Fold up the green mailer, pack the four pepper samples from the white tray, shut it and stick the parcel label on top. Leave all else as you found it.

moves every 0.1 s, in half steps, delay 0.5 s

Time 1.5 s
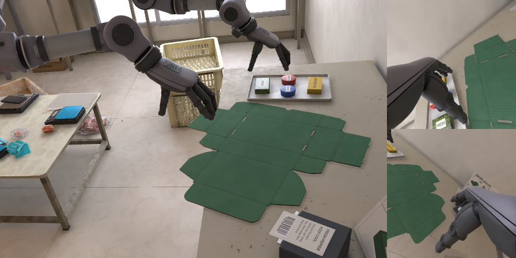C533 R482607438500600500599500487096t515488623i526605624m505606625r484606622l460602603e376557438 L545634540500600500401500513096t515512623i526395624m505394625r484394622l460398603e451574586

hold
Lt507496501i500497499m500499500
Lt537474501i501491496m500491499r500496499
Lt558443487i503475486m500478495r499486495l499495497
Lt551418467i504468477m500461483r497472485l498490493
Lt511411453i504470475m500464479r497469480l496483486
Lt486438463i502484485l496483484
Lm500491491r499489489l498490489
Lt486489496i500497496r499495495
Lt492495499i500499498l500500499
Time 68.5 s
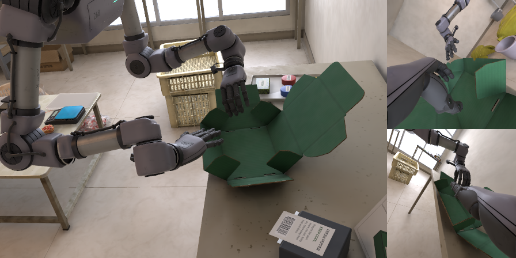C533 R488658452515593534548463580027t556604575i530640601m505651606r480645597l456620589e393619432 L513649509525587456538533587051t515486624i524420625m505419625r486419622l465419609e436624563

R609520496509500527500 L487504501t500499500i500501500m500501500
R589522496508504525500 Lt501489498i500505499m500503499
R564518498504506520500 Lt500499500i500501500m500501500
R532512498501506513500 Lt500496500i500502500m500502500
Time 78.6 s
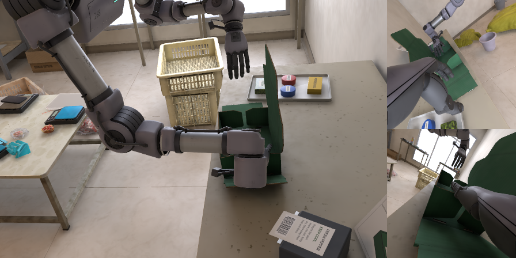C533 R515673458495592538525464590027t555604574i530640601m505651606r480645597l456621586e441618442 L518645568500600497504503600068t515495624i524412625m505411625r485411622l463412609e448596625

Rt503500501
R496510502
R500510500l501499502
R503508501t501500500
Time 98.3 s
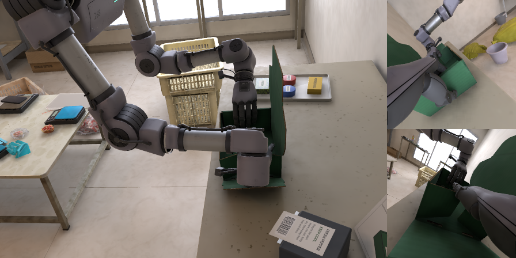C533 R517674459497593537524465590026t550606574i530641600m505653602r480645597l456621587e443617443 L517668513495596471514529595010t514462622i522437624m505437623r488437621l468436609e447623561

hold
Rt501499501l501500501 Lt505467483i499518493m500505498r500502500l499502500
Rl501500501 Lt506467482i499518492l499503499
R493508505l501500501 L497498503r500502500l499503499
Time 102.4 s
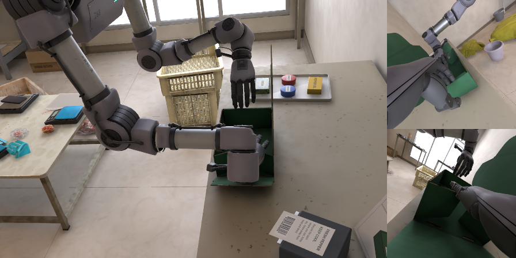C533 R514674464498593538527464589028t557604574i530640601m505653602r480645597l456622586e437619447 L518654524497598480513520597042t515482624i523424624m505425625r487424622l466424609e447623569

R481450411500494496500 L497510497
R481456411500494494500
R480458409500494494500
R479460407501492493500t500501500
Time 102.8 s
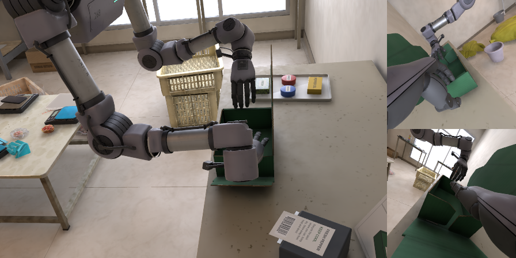C533 R510661448498593537526464590028t556604574i530640601m505653602r480645597l456622585e433619436 L518654524497598480513520597043t515482624i523424625m505424625r487424622l466424609e448623570

R479460407501492493500t499501500 Li500499500
R481460406499492492500t500501500
R481464417500492494500
R484470431500494496500
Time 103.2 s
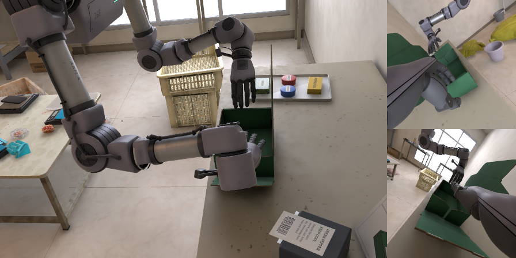C533 R507653432501593537522464591028t555604574i530640601m505653602r480645597l456622585e430615419 L518654524497598481513519597042t515482624i523425626m505424625r487424622l466424609e447623569

R489478453500496496500t498500500 Li500499500
R493490477t496501500
R497498493
Rt494502501 Lm500499500
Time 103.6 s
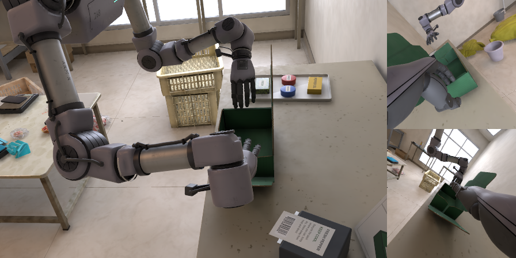C533 R503644412504593537513462592028t556604574i530640601m505653602r480645597l456622585e428606404 L518654524497598481512519597042t515482624i523425626m505424625r487424622l466424609e447623569

Rt501500500
Rt502499500
Rt514490505i500496504m500497504r500499501
Rt524466521i498484514m500484513r501492508l500498503
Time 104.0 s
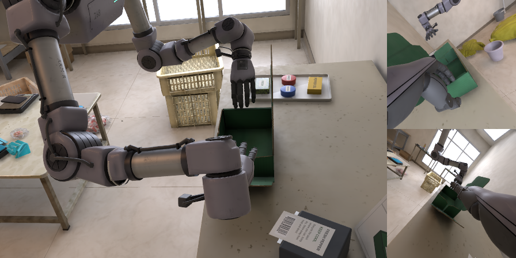C533 R502642408505593537512462592027t554604574i530640601m505653602r480645597l456622585e427603399 L518654524497598481512519597042t515482624i523424625m505424625r487424622l466424609e447623569

Rt514436539i497475519m500473519r502482516l501494507
Rt479414545i497475516m500461518r502477517l503487513
Rt444418531i498481510r503473516l503485513
Rt447446513m500482505r502481510
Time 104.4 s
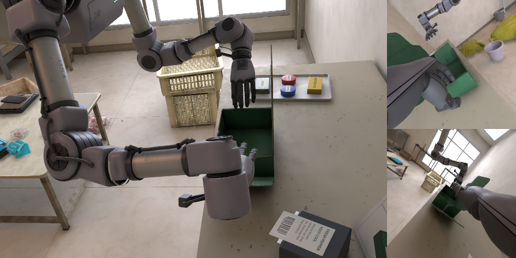C533 R502642408505593537512462592029t560600577i530637604m505652604r480644598l456622585e427603399 L518654524497598481512519597042t515482624i523424625m505424625r487424622l466424609e447623569

Rt468470499m500493501r501486505
Rt486487497m500496500l501496503 Li500499501
R497512499t494500499i500498500m500496499r501494500l501495503
R494548500500502500500t497507501i499495501m500494500r501494500l502493504
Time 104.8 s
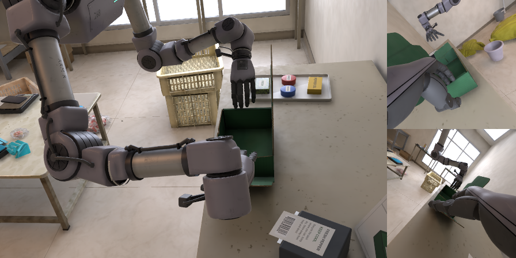C533 R502642408505593537512462592079t550518624i526610623m505614624r483620616l458611597e427603399 L518654524497598481512519597042t515482624i523424625m505424625r487424622l466424609e447623569

R491584504500504500500t499511501i499492500m500491500r501491500l502492504
R489600505500504500500t500511500i499493499m500489500r501490500l502493504
R489596505498504501500t500503500m500489500r501489500
R493576503498504501500t500502500m500495500r501494500l501495502
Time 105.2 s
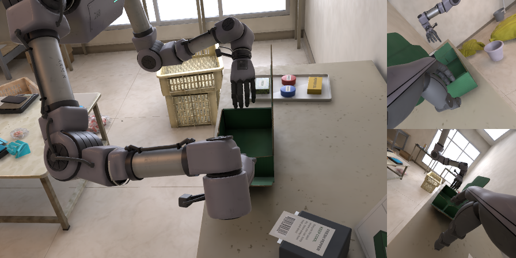C533 R502644408505593537512462592096t515492624i526601626m505605625r484605621l460602603e427603400 L518654524497598481512519597042t515482624i523425625m505424625r487424622l466424609e447623569

R495556513t500502500i500505500m500495500r500495500l501498501
R501528528502502499500t500504500i500500499m500499500r500496500l501497501 Li500496500
R503502540506502498500t500502500i501508500m500498500r500499500l501497501
R506486547516500496500i501513500m500499500 Li500495500
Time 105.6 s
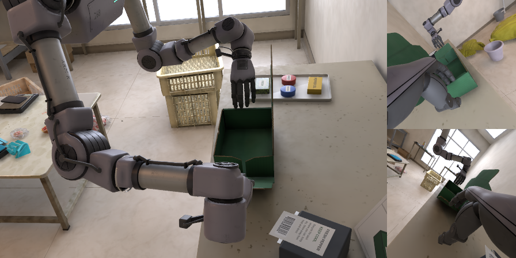C533 R500662407506593537515462591071t515502625i524583626m505592625r485592621l462594607e430607405 L518654523497598481513519597041t515482624i523426625m505425625r487424622l466424609e447623569

R507478549524500496500i502517500r500501500 Li500495501m500500501
R507476549529500497500i502517499m500498500 Li500495501
R507478549526500496500i501515499 Li500496501
R507480549526500496500i501513499m500496501 Li500501500
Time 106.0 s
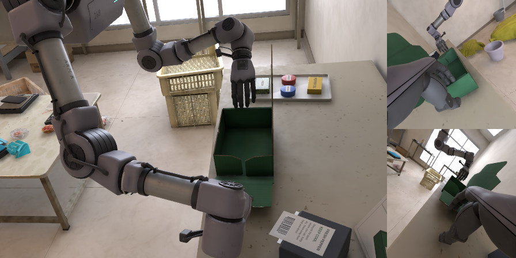C533 R500667412507591540516459590065t515504625i523577625m505591625r485589621l463590609e430609408 L518654524498598481512519597042t515482624i523426625m505424625r487424622l466424609e447623569

R506484545524500496500i501508499m500499500 Li500503500
R502490525514500498500i500496500 Lm500500502
Ri499492501 Lm500500502
Rm500501500
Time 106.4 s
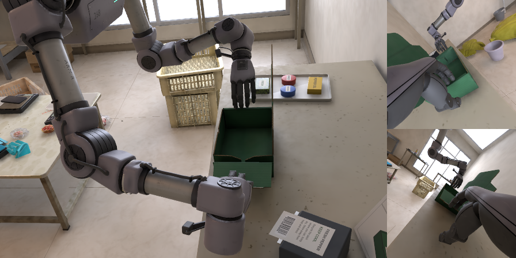C533 R502662421509583554514445582071t515504625i524591625m505590625r485589621l463589609e431610410 L518654523498598481512519597044t515482624i523421626m505425624r487424622l466424609e447623568

R500500500
Rm500501500 Lm500499502
Ri500499500m500501500 Lm500499503
R500500500
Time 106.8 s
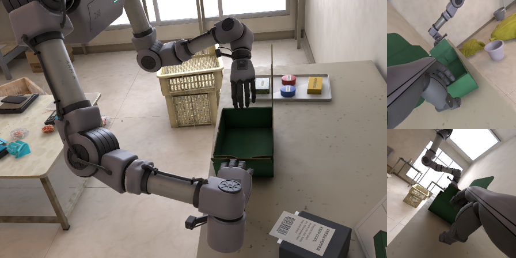C533 R503660427511577563513436576071t515504625i525593625m505588625r485589621l463589609e431611412 L518654524498598481512519597043t515482624i523424626m505425624r487424622l466424609e447623568

hold
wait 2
R501482513502500499500
R502466527504500498500 Lm500498502
R503460538504500500500
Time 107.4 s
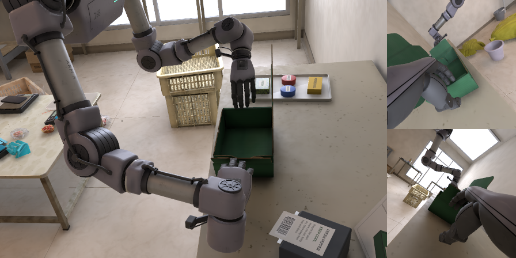C533 R503660427511577563513436576070t515504625i524589625m505589625r485589621l463589609e431611412 L518654524498598481513519597042t515482624i523424626m505425625r487424622l466424609e447623568

R503466540504500500500
R505472543
R506478545
R508484551502500499500
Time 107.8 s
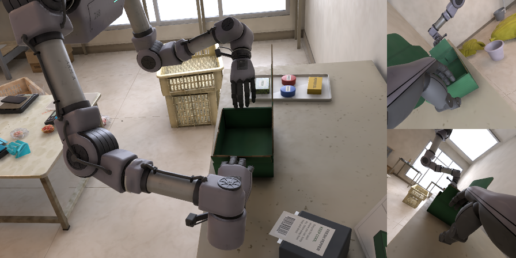C533 R503656430511576564513435575070t515504625i524589625m505589625r485589621l463589609e429611412 L518654524498598481513519597042t515482624i523424626m505425625r487424622l466424609e447623568

R508488551504500498500r500499500 Lm500498501
R507498543518500497500t500501500i500499500m500499500
R505506533531500496500t500506500i500496500m500498500l500499501
R503510529539500495500t500513500i500494500m500496500
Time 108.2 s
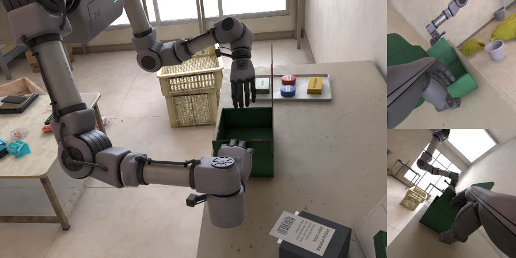C533 R505650439511575565513434574070t515504625i524589625m505589625r485589621l463589609e426614415 L518654524498598481513519597042t515482624i523424626m505424625r487424622l466424609e447623569

R503512529540500492500t500513500i500494500m500496500r500499500 Lm500498502
R503512529540500492500t500497500i500504500m500501500
R503510529534500494500i501507500m500504500
R504508526514500498500i501509500
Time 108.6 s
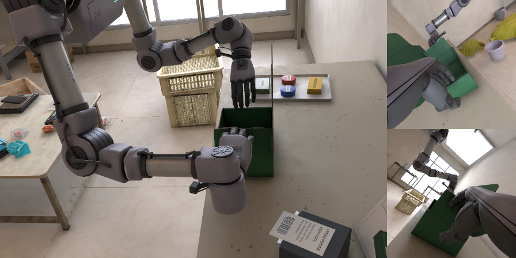C533 R506649449513564575511424563064t515507625i524585625m505587625r485589621l463589609e427616420 L518654524498598481512519597042t515482624i523424626m505424625r487424622l466424609e447623568

R503508523490500502500t500498500i500504500m500501501r500498500l499503499
R502508516472500505500t500498500i500501500m500502501r500501500l500502499
R501508517464500506500i500499500r500501500
R501512517460500508500 Lm500498503
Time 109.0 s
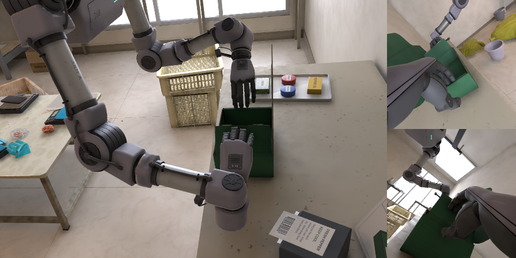C533 R507650455515542590507409541063t515509625i524587625m505586625r486588621l464587610e435615424 L518654524498598481512519597043t515482624i523424626m505424625r487424622l466424609e447623568

R501514517459500506500i500499500l500502499
R502520514459500506500t500502500i500498500m500498500r500499500l500501499
R502522514459500506500t500507499i500496500m500497499r500498500 Lm500498502
R501522513466502506500t500508499i500496500m500496499
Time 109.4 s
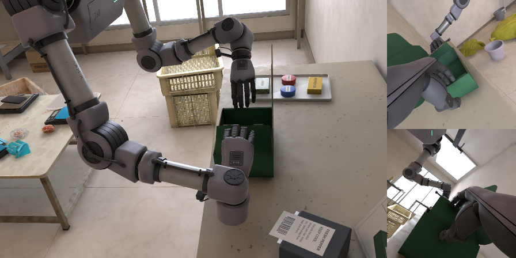C533 R508652458514556582509417555067t515507625i524589625m505588626r486588621l464586610e431617427 L518654524498598481512519597043t515482624i523424626m505424625r487424622l466424609e447623568

R499520509470502506500t500506500m500496500r501494500l500499499
R499522507474500504500t500505500i500495500m500495500r501493500l501497499
R500520506478500505500t501504500i500494500m500494500r501493500
R500518504480500504500t500505500i500494500l500498498
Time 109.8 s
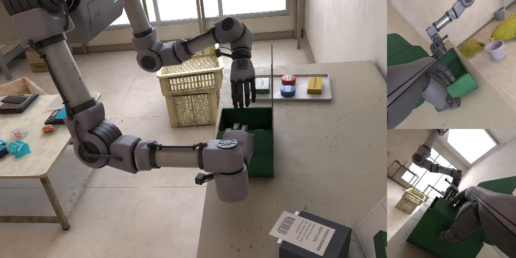C533 R509657460510579560513439578063t515509624i524586625m505588625r486587621l464583611e428620433 L518654524498598481513519597043t515482624i523424626m505424626r487424622l466424609e447623569

R499518503480500504500t500506500m500496500r500497500l500499499
R499516503484498502500t500506500i500496500m500496500r500496500l500498499
R499514503488498503500t500506500i500496500r500496500l501497500
R498514501490500502500t500506500i500496500m500497500r500499500l501497500
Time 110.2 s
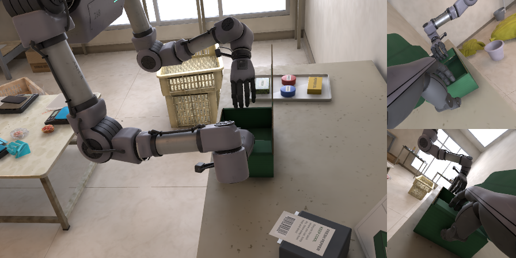C533 R509661461508589545516454588055t515513624i524583625m505583625r486580621l465579610e428621440 L518654524498598481513519597043t515482624i523424626m505424625r487424622l466424609e447623569

R498514501490500502500i500496500m500497500r500499500l501497500
R496514502488500503500t501505500i500496500m500496500l501497500
R498512501490500502500t501505499i500496499m500496499l501497500
R498512501490500502500t501506499i500496500m500496500l501497500
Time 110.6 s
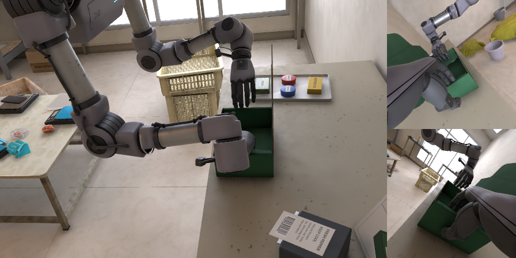C533 R509664460506594535516465592047t515517624i523579625m505579625r487576621l466576609e429622445 L518654524498598481513519597042t515482624i523424626m505424625r487424622l466424609e447623569

R497512499492498501500t501507499i500496500r500499500
R498510501492498501500t500507499i500495500m500497500
R497510499494500502500t500508499i500495499m500496500l500498500
R496510500494500502500t500509499i500494499m500496500r500499500
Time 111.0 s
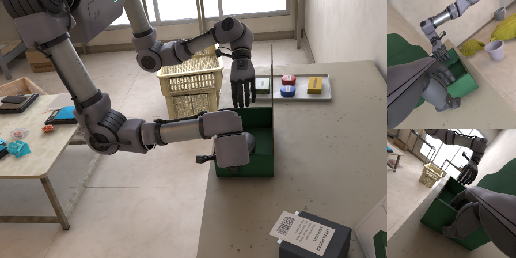C533 R509666460505596528517472594040t515520624i523575625m505576625r487576621l467572609e430622448 L518654524498598481513519597043t515482624i523424626m505424625r487424622l466424609e447623569

R497512499494500502500t500509498i500494499m500496499l501497500
R497512499496498502500t501510498i500494499m500496499r500498500
R497510499496498500500t501510498i500494499m500496499l501497500 Lm500497501
R500508500494496500500t501510498i500494499r500498500
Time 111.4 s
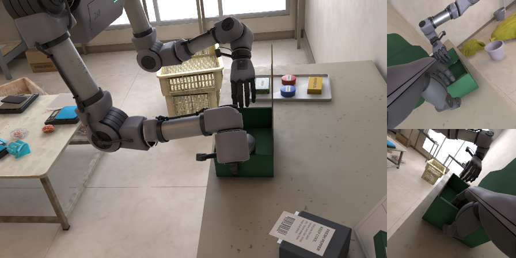C533 R509667459504597522517478596032t515525623i523572625m505572625r487575621l467570609e431622450 L518654524498598481513519597043t515482624i523424626m505424625r487424622l466424609e447623569

R503508501494494500500t500509498i500494499m500496499r500498500
R504508498493492503500t500510498i500493499m500496500r500498500l500499500 Lm500497502
R503508497492492501500t500511497i500492498m500495499r500498500l500499500
R505510496492492501500t500512497i500490498m500494499r500498500l500499500
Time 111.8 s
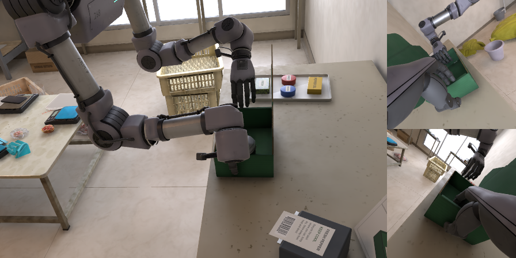C533 R508668458503598518517481597023t515530622i522568624m505568624r487573621l468567609e431622451 L518654524498598481513519597042t515482624i523424626m505425625r487424622l466424609e447623569

R507510495492492501500t499513497i499489498r500498500l500498500
R508512492492492501500t499514496i499488497r500498500 Lm500499502
R505512491492492501500
Rt501518494m500494499r500497500 Li500501499
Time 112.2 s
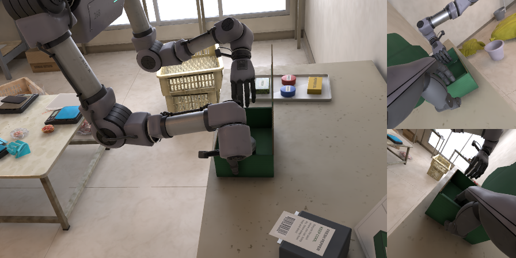C533 R509668458502599513512487598021t516531622i522568624m505568624r487571621l468566609e434621454 L518654524498598481512519597043t515482624i523424626m505423625r487424622l466424609e447623568

R500512494496498500500 Lm500500502
Rt501520493i499486497m500493499r500497499
hold
Rt501521491i499485496m500492498r500497499 Lm500501502
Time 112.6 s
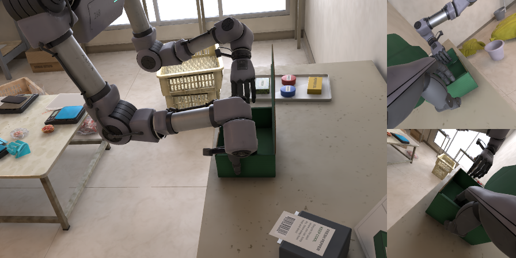C533 R510668457501600509508491599021t517532623i522568625m505568624r487569621l468564609e437620455 L518654524498598481512519597044t515482624i523424626m505423625r487424622l466424609e447623568

hold
R500514496500500500500t501523491i499484496
R500512494511500500500t501524490i499483496m500491498 Lm500501502
R501510491522500500500
R501508491523500499500t501526489i499483495r500497499
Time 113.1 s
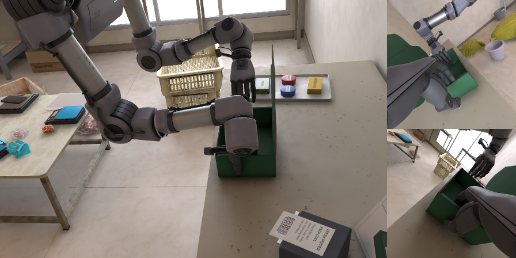C533 R510668457501600508507492599020t517533623i522569625m505568624r487567621l468564609e437620455 L518654524498598481512519597043t515482624i523425625m505423625r487424622l466424609e447623568

R500506494521500498500t501525489i499482494m500490497r500496499
R500504496517500499500t502525488i498480493l500498500
R500500496517500499500
R501498497517500499500t502526488i498480493m500489496r500495499 Lm500500501
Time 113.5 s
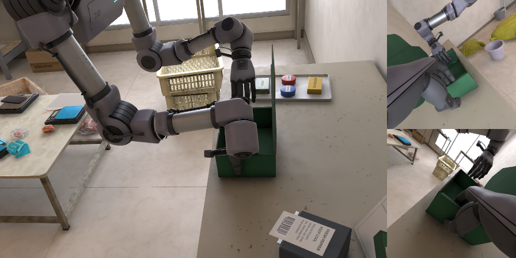C533 R510668456501598518507482598019t517534622i522569625m505568625r487567621l468564609e437620451 L518654523498598481512519597042t515482624i523425625m505424626r487424622l466424609e447623568

R499496498517500499500t503529487i498478493m500487496l500496499
R500496500513500499500t503529486r500496499l500495499
Rt504529485i498481493r500496499l500496499
R500500504t504530484i499482493m500491497l500497499 L497512503
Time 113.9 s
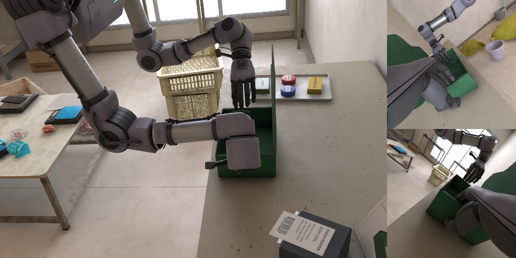C533 R510668456502596529506471595014t517537621i522566624m505566625r488565621l468564610e437620445 L518654524498598481512519597042t515482624i523425625m505424626r487424622l466424609e447623569

Rt505532483r500498500l499497500
Rt505533482i499482493r500498500l499498500
Rl499498500
R500498504502500499500r500498500l499497499 Lm500499501
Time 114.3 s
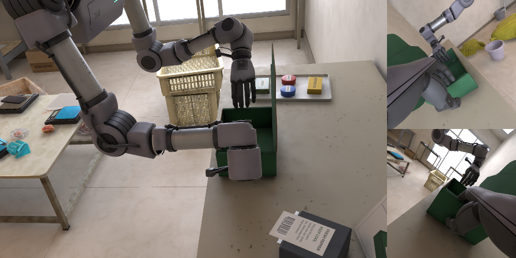C533 R510668455502594535506465594005t516539621i522560624m505559623r488561620l469562609e437619441 L518654523498598481512519597042t515482624i523425625m505425625r487424622l466424609e447623568

R502502506493500499500l499497500
R507506506482498499500m500492497r500498500l498498500 Lm500498502
R508510508477498501500t506532481r500497499l498498500
R508512508475498502500t504524487i499486494m500494497l499498500
R504512505483498501500t501508497i500495498m500498499r500499500l499500500
